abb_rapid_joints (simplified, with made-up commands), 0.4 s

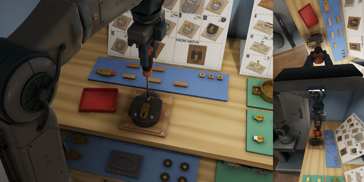R joints 4 4 -13 95 1 81 86, 457 -115 1071, 0 0 -100, 97 -23 0, 31. Torso joints 384. Camera -93 -257 1584, 63 21 -75, 25 -97 -6
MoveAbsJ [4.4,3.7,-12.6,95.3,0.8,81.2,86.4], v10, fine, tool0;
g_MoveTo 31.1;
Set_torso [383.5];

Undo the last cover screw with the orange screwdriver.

MoveAbsJ [2.7,3.2,-14.1,96.2,0.8,80.8,136.8], v20, fine, tool0;
g_MoveTo 0.1;
